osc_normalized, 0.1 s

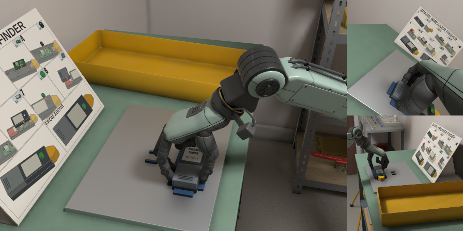R 587 5 42, 0 1 -100, 91 -41 -1, 45, tips 19 23 148, 31 87 150, 8 87 150, -14 52 67. Camera 722 608 600, -15 -81 -56, -98 18 0

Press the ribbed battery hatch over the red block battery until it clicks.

[0.000, 0.000, 0.000, 0.000, 0.000, 0.000, 0.22, 0.000, 0.000, 0.000, 0.000, 0.000, 0.000, 0.000, 0.000, 0.000, 0.000, 0.000, 0.000]
